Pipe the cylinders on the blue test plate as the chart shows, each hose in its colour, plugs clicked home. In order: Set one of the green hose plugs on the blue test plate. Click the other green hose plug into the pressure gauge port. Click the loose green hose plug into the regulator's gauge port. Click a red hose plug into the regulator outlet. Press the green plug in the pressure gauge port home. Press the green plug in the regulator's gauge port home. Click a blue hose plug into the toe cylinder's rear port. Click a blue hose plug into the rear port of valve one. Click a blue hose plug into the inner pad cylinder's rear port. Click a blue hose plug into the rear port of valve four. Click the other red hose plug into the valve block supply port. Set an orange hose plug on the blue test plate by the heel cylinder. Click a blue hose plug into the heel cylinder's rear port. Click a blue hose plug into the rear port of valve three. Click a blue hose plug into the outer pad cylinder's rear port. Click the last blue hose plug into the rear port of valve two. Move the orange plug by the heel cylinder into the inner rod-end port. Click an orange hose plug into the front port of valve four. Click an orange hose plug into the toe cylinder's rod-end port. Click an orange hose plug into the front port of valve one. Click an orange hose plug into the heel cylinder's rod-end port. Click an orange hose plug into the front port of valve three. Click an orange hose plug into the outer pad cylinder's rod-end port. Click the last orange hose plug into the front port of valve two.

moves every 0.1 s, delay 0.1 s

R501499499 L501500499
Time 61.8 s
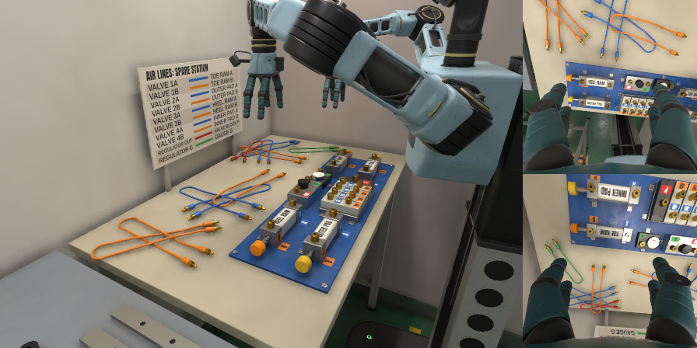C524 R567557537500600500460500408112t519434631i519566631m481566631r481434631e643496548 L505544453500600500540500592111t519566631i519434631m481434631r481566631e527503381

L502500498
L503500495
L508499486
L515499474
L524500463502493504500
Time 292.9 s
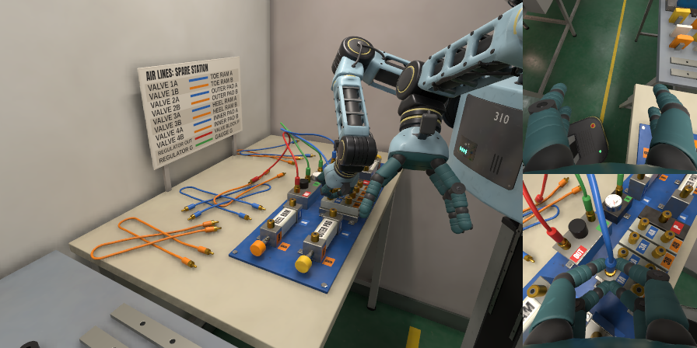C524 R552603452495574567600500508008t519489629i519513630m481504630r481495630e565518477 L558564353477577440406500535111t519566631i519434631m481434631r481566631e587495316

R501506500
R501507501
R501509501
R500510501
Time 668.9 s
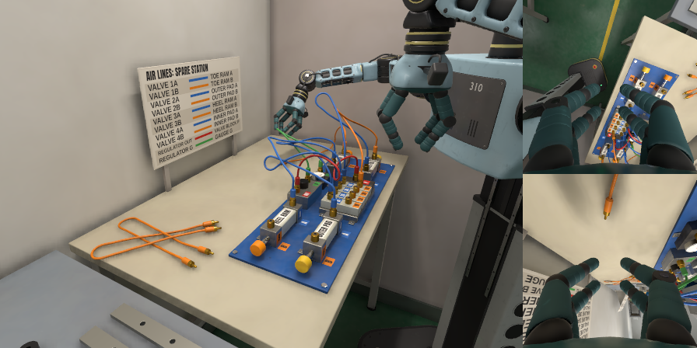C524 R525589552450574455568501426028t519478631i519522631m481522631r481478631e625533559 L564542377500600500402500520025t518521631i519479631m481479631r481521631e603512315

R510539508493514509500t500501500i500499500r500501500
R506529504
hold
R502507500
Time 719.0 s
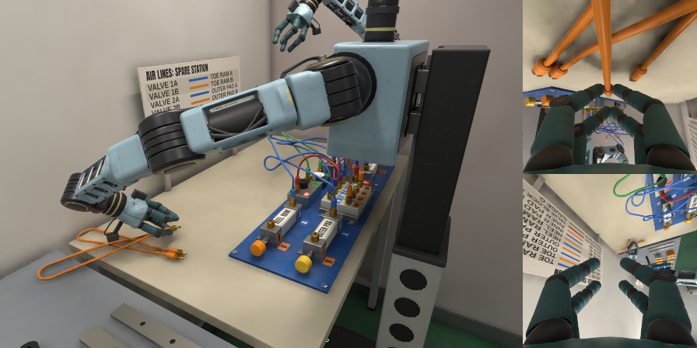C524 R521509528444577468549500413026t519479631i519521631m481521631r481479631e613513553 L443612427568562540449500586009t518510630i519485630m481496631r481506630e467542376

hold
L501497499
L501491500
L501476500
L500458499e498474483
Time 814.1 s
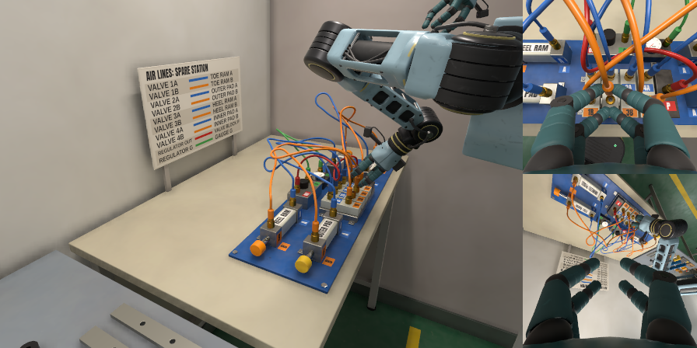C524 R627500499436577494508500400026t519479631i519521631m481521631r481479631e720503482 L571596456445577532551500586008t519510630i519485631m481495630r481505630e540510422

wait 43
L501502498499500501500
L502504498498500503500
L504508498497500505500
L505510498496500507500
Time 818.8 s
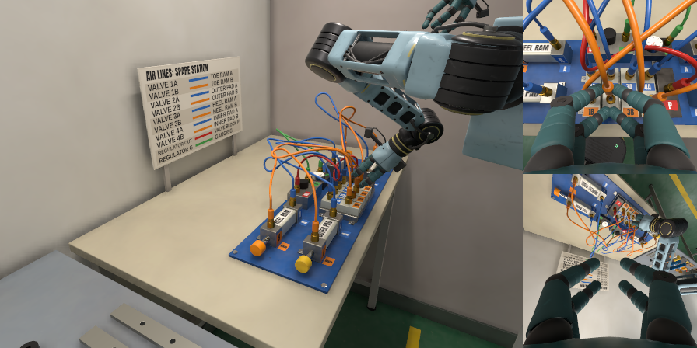C524 R627500499436577494508500400026t519479631i519521631m481521631r481479631e720503482 L571597456444577531550502586008t519510630i519485631m481495630r481505630e540511423

L506510498496500507500
L505507498497500506500
L503504498
hold
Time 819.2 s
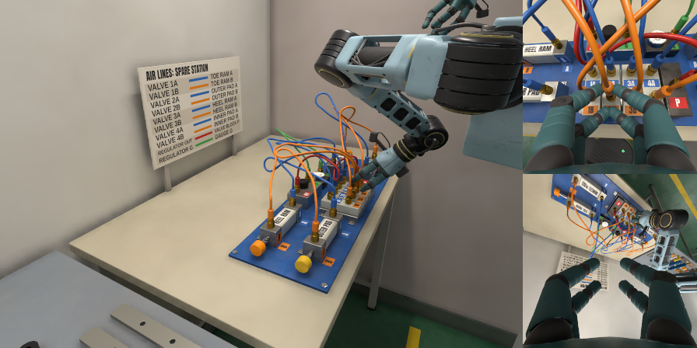C524 R627500499436577494508500400026t519479631i519521631m481521631r481479631e720503482 L573600456438574527550510586008t519510630i519485631m481495630r481505630e546514426

hold
hold
hold
hold
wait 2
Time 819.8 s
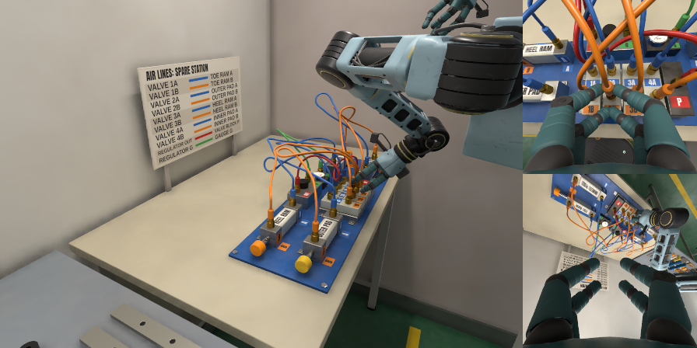C524 R627500499436577494508500400026t519479631i519521631m481521631r481479631e720503482 L573600455438573527550510586008t519510630i519485631m481495630r481505630e547515426

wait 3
L500501499
L500502499
L500503499
L500504498
L500505498
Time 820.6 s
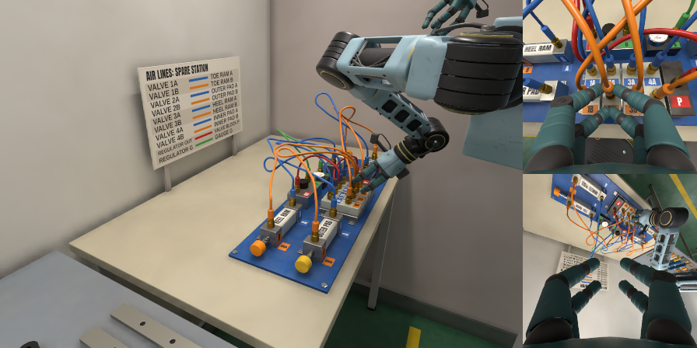C524 R627500499436577494508500400026t519479631i519521631m481521631r481479631e720503482 L573601455438573527550510586008t519510630i519485631m481495630r481505630e547515427

L499506498
hold
Lt500482491i500531483m500525484r500475483
L499502499t500479489i500535479m500529480r500471479
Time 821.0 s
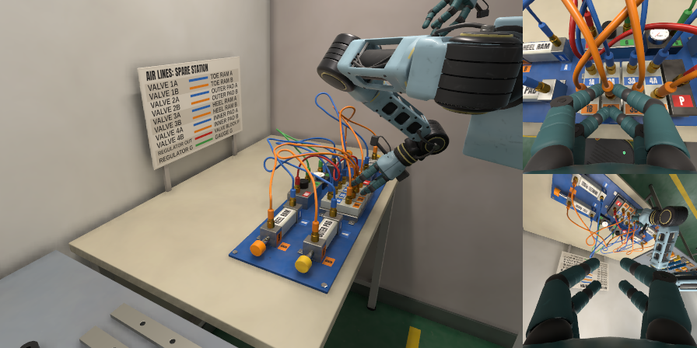C524 R627500499436577494508500400026t519479631i519521631m481521631r481479631e720503482 L573602455438573527550510586008t519510630i519485631m481495630r481505630e547516427

Lt500476486i500539474m500532475r500467474
Lt499474484i500542470m500536471r500464470
Lt499471481i500545464m500538465r500461465
Lt499470480i500546462m500539463r500460463
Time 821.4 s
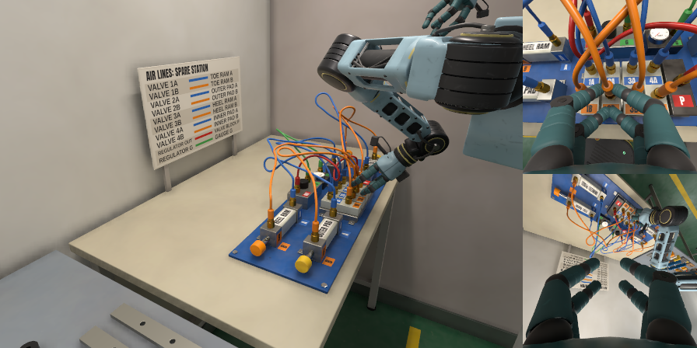C524 R627500499436577494508500400026t519479631i519521631m481521631r481479631e720503483 L573602455437573528550510586007t519509629i519486631m481495630r481505630e547516427

hold
L499504499t500471481
L498506499
L498508499
L498508499
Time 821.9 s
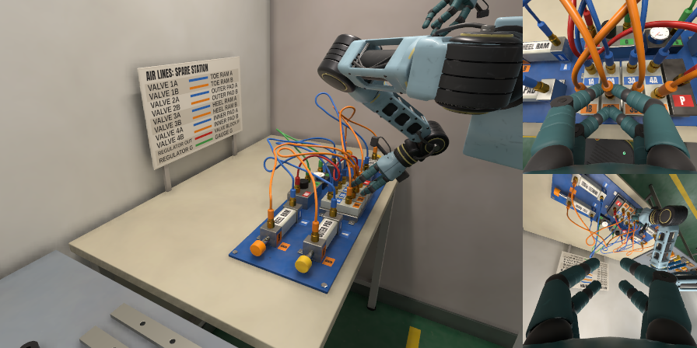C524 R627500499436577494508500400026t519479631i519521631m481521631r481479631e720503483 L573603455437573527550510586007t519509629i519486631m481495629r481504630e548517427

L499509499
L498510499
L498510499
L498510499
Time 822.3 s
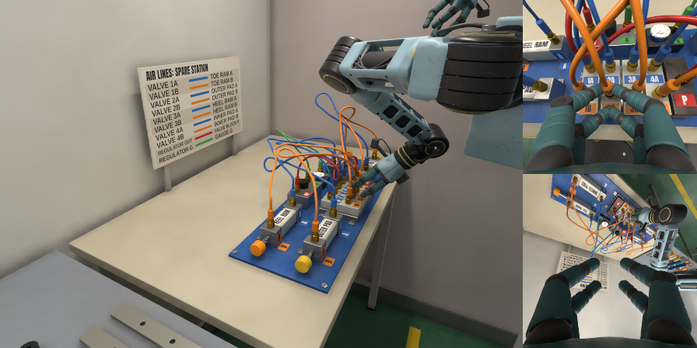C524 R627500498436577494508500400026t519479631i519521631m481521631r481479631e720503483 L573604455437572528550510586006t519508629i519486631m481495629r481504630e548518427

L498507499
hold
L498504499
L498501499
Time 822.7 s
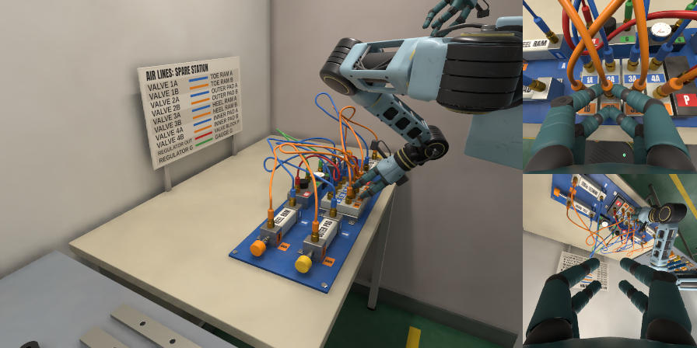C524 R627500498436577494508500400026t519479631i519521631m481521631r481479631e720503483 L573605455437572528550510586006t519508629i519486631m481495629r481504630e549518427

hold
L498501499
hold
hold
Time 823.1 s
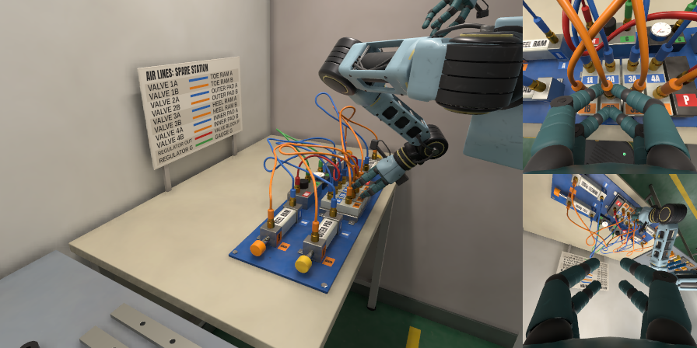C524 R627500499436577494508500400026t519479631i519521631m481521631r481479631e719503483 L573605456437573528550510586006t519508629i519486631m481495629r481504630e548518427

hold
L500501498t500476486i500540472m500534473r500465472
L504499496t500490496i500518493m500515492r500485492
L513493490t500501500i500499500m500499500r500501500
L524483483500500498500t500503500i500497500m500497500r500503500
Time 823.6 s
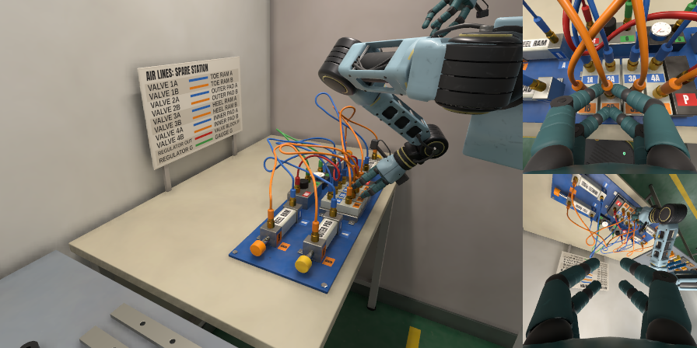C524 R627500499436577494508500400026t519479631i519521631m481521631r481479631e720503483 L573604455437573527550510586008t519509629i519485632m481495630r481505630e548518427

L533463478498495494500t500505500i500495500m500495500r500505500
Re500500500 L533445477495489488500t500510501i500492500m500488500r500512500e495474497
L523432482493483482500t500509502i500495500m500488501r500512501e479462488
L510425487492480478500m500490501r500510501
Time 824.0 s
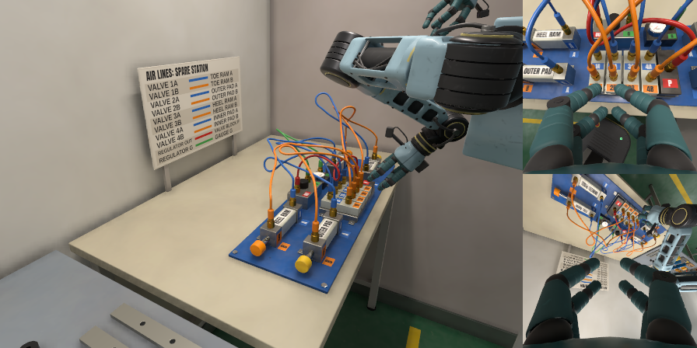C524 R627500499436577494508500400026t519479631i519521631m481521631r481479631e720503482 L584592449442579521545509589018t519515629i519480631m481487630r481513630e549515427

L498423493493477474500t499504501
L489424495494475472500m500497500r500503500
L481427496495474470500m500498500
L475430496497473470500
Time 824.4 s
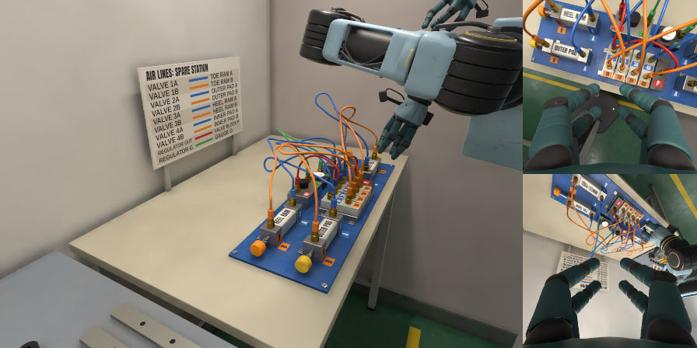C524 R626500499436577494508500400026t519479631i519521631m481521631r481479631e720503483 L584568446465594503523506597025t518521631i519479631m481480631r481520631e536504418

L468434494500473469500r500501500
L462438492502472469500
L455443489504472469500
L453449487505473471500
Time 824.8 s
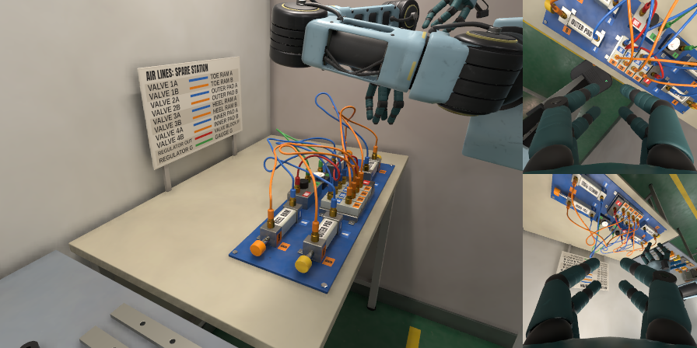C524 R627500499436577494508500400026t519479631i519521631m481521631r481479631e720503482 L575547444500600498494502600026t518521631i519479631m481479631r481521631e519502399

L464465489505481479500
L480481493
L493492497501496496500
hold
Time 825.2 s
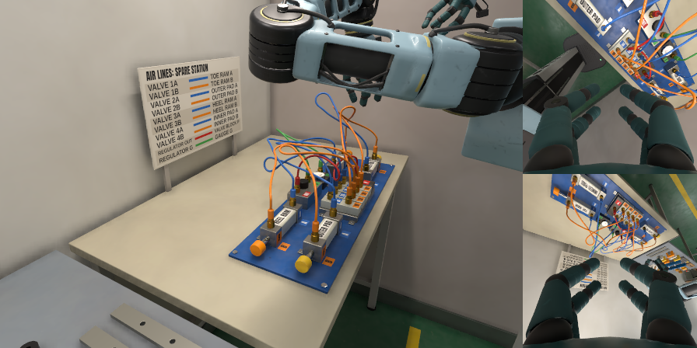C524 R626500498436577494508500400026t519479631i519521631m481521631r481479631e720503482 L564536441522597505474501597026t518521631i519479631m481479631r481521631e511504379

hold
L500500499
hold
hold
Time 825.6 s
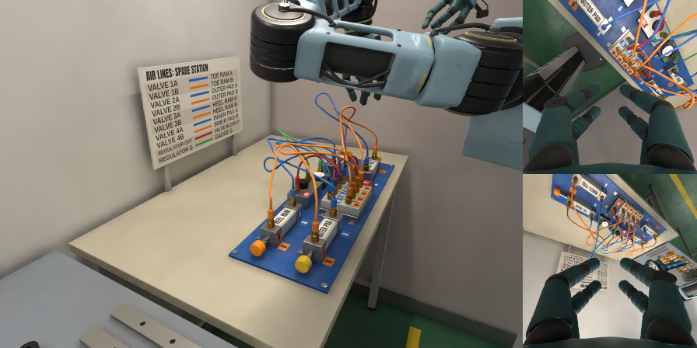C524 R627500499436577494508499400026t519479631i519521631m481521631r481479631e720503482 L564535442522597505473502596026t518521631i519479631m481479631r481521631e511504379

hold
hold
hold
hold
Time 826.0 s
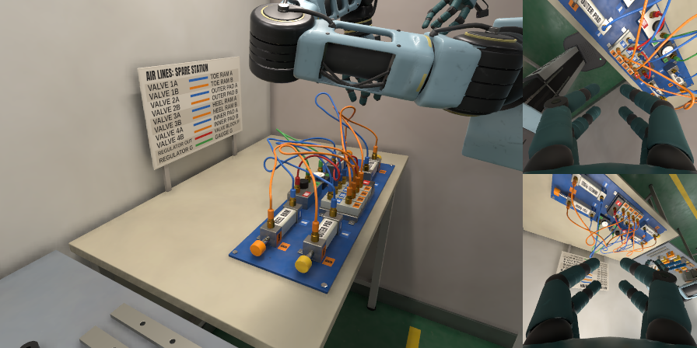C524 R627500499436577494508500400026t519479631i519521631m481521631r481479631e720503482 L564535442522597505473502596026t518521631i519479631m481479631r481521631e511504378

hold
hold
hold
hold
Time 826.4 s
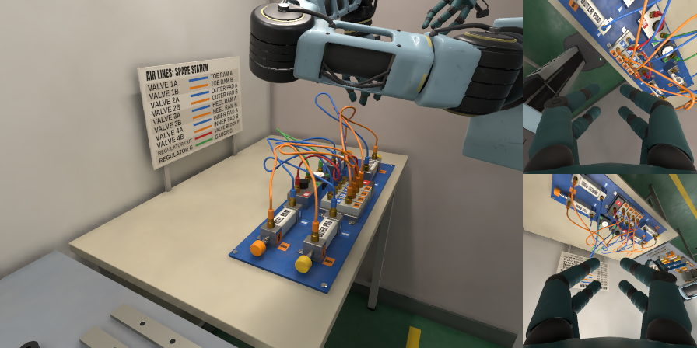C524 R627500499436577494508500400026t519479631i519521631m481521631r481479631e720503482 L564535442522597505473502596026t518521631i519479631m481479631r481521631e511504378

hold
hold
hold
hold
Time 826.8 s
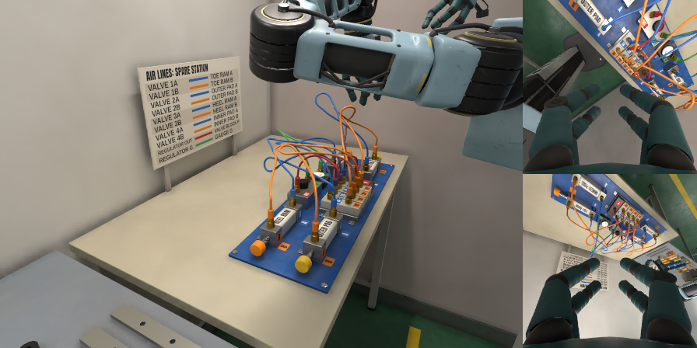C524 R627500499436577494508500400026t519479631i519521631m481521631r481479631e720503482 L564535442522597505473502596026t518521631i519479631m481479631r481521631e511504378

done
